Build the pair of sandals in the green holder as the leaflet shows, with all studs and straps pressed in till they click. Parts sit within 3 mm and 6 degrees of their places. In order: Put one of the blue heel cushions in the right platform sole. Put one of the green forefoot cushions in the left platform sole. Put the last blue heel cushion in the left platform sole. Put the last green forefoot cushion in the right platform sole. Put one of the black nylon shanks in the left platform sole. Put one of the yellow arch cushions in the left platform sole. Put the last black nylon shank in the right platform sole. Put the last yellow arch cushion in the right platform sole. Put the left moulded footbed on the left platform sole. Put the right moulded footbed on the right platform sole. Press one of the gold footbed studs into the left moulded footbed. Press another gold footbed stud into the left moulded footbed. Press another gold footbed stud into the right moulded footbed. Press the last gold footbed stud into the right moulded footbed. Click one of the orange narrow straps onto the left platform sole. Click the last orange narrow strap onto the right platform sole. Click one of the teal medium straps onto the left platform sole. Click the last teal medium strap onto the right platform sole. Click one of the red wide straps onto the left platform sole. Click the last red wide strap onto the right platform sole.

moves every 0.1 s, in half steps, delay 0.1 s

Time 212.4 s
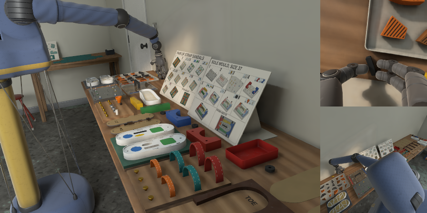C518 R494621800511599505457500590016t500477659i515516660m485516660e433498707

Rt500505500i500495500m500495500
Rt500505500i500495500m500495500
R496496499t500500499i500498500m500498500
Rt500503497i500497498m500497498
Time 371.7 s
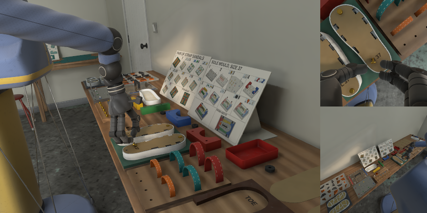C518 R463604481514599495462501407027t500474659i515524660m485524660e389480407

hold
hold
R498500502498498500500
R498506500498496500500
R498510502498496500500
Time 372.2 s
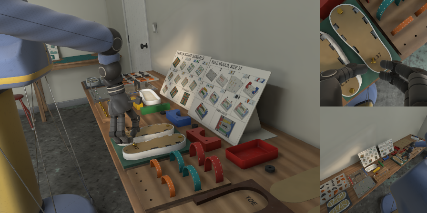C518 R463604481514599495463501407027t500474659i515524660m485524660e389481407

R498510502498496500500
R500508502
R498508502
R498508502
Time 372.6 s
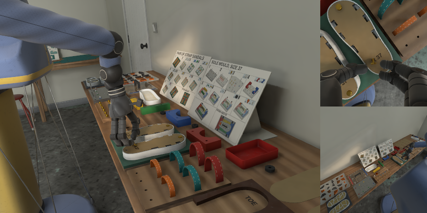C518 R463607481514599494465500406027t500474659i515524660m485524660e390481407

R498508502
R498506500
hold
hold
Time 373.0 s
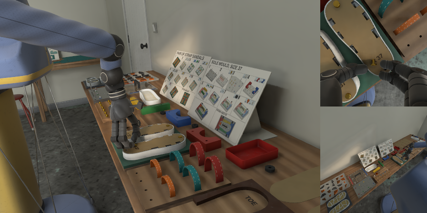C518 R463609481514599494465500406027t500474659i515524660m485524660e391482408

hold
R499496504t500506500i500495500m500495500
R497496507500498500500
Ri500495500
Rt500503500i500495500m500495500
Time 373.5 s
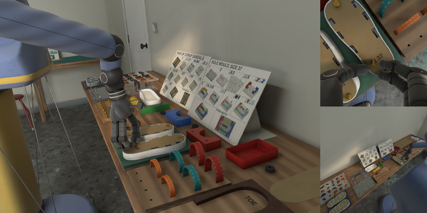C518 R463609482514599494466500406020t500478659i515521660m485521660e391482408

Rt500502500i500495500m500495500
Rt500503500i500495500m500495500
Rt500503500i500495500m500495500
Rt500504500i500495500m500495500
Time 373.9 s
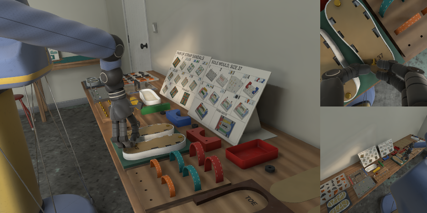C518 R463609482514599495466500406011t500482659i515515660m485515660e391482408

Rt500504500i500495500m500495500
Rt500499499i500499499m500495500
Rt500501499i500498498m500501500
Rt500503498i500496497m500500499
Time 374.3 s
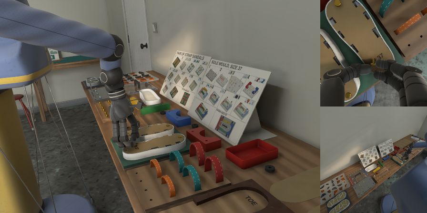C518 R463609482514599495466500406006t500483659i515513661m485509660e391482408

Rt500504498m500500499
hold
R498494502
R498482500
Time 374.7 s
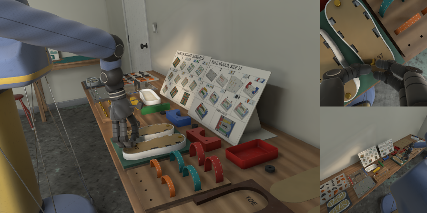C518 R463609482514599495466500406006t500483659i515514661m485510659e391482408

R498468500502504500500
R496470499504520499500
R496478499506538501500
R496488499508556501500e498496500
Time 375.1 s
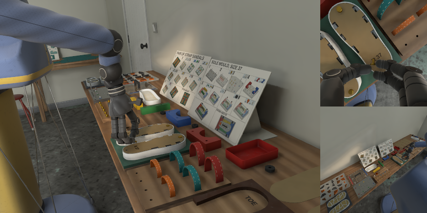C518 R463605481514599495457502410006t500483659i515514661m485510659e389481407

R495492497511568502500e498494500
R495494497511566502500
R498496498507556503500
R498496498504542501500
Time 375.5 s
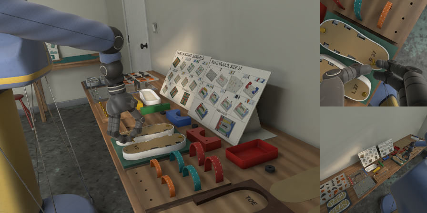C518 R462604481511599497424506435006t500483659i515514661m485509659e388480407

R498496500502528502500
R496496501502520502500
R498496502502518500500
R498498500502520500500
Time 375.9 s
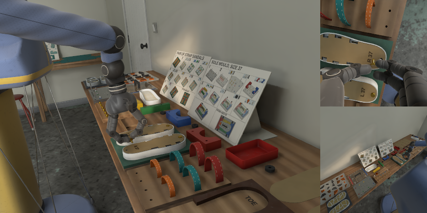C518 R462603480509600497411506455006t500483659i515514661m485509659e389481407

R498498500502520500500
R498496500502518502500
R496496501502518502500
R496496501502518500500
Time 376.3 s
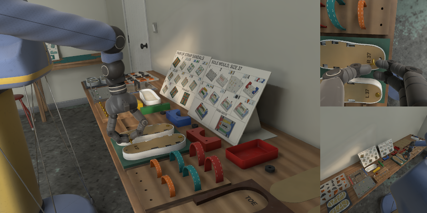C518 R462604480508600498405507469006t500483659i515514661m485509659e388481407

R496498501502518500500
R496498501502520502500
R498498500502520502500
R498496500500518500500
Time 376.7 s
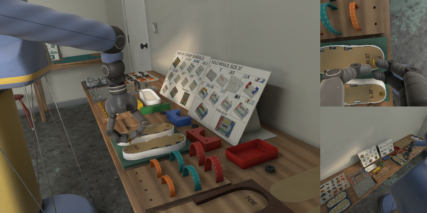C518 R462604480507600498401507484006t500483659i515514661m485509659e388482406

R498496500500518500500e500494498
R498496502502520502500
R498496500502520502500
R496496501502518502500
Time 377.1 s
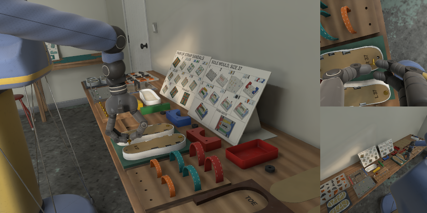C518 R462603480506600499400506499006t500483659i515514661m485509659e388481407

R496498501502518500500
R498498500500518500500
R498496500500518502500
R498496502502520502500
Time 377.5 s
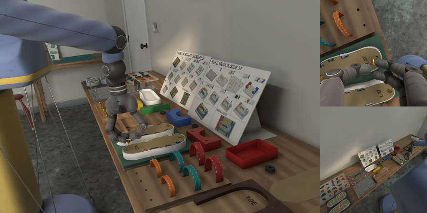C518 R461604479506600499401506510006t500483659i515514661m485509659e388481406

R498496500502520502500
R498496500500518500500
R496498501500518500500
R496498501500520502500
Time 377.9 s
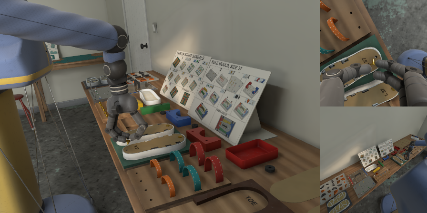C518 R462603479504600499403504524006t500483659i515514661m485509659e388481407

R498498500502520502500
R498496502502518502500
R496496501500518500500
R496496501500518500500
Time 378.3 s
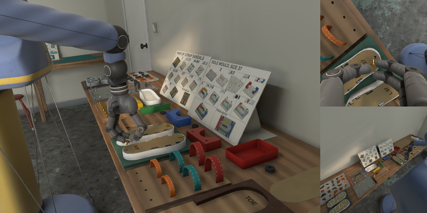C518 R461604479503600500408503538006t500483659i515514661m485509659e388482406

R498498500500518502500
R498496502502520502500
R498496502502520502500e498496498
R496496501500518500500
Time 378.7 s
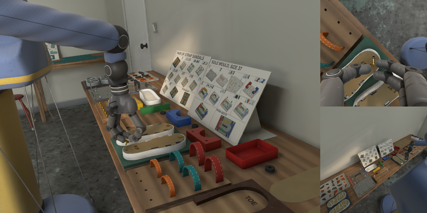C518 R461604479502600500414502551006t500483659i515514661m485509659e388482407

R498496500500518500500
R498498500500518502500
R498498500500518502500
hold
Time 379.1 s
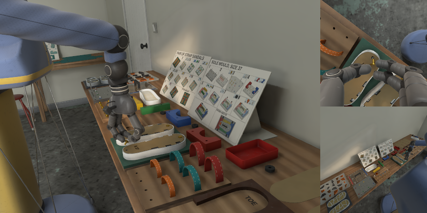C518 R461603478501600501421501562006t500483659i515514661m485509659e388482407

R496496501500504500500
hold
hold
R498498502507500493500
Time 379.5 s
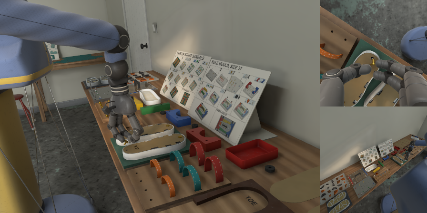C518 R461603478501600501425500566006t500483659i515514661m485509659e388482406

R496498501516500485500
R491498498523500480500
R491498498526500477500
R492500499528500475500
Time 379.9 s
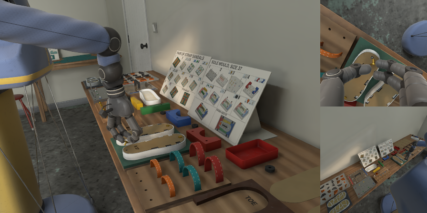C518 R461604478509599510425500566006t500483659i515514661m485509659e377482402

R494500501530500474500
R494500499530500474500
R494500499530500474500
R492500499530500474500
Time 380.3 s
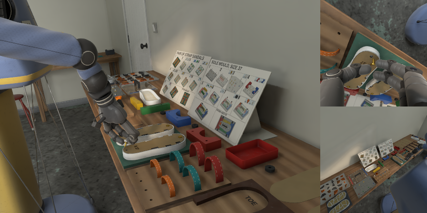C518 R460604478525592529425500566006t500483659i515514661m485509659e357482396

R491500498529500472500
R493498497524500475500
R493498497519500482500
R498496500512500490500
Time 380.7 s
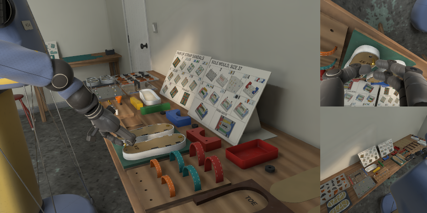C518 R459605478540580545425500566006t500483659i515514661m485509659e342481394

hold
hold
hold
R496498503502500498500
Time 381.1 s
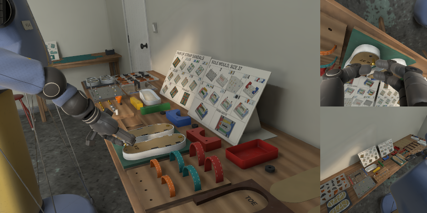C518 R460604478543576549425500566006t500483659i515514661m485509659e339481394

R494500503
R496502503502500498500
R498500502
R498500502
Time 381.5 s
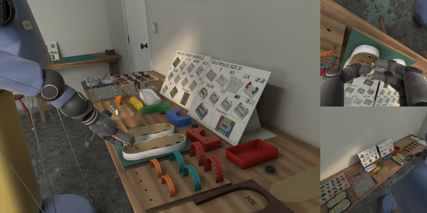C518 R459605478544575550425500566006t500483659i515514661m485509659e339481394

R498500502
R498502502
hold
R496500501
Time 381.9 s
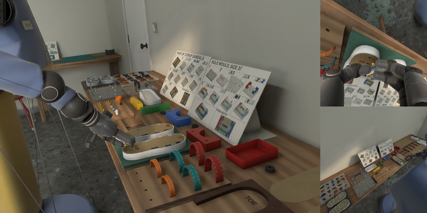C518 R459606478544574550425500566006t500483659i515514661m485509659e339481394

R496500501
R498496502
hold
hold
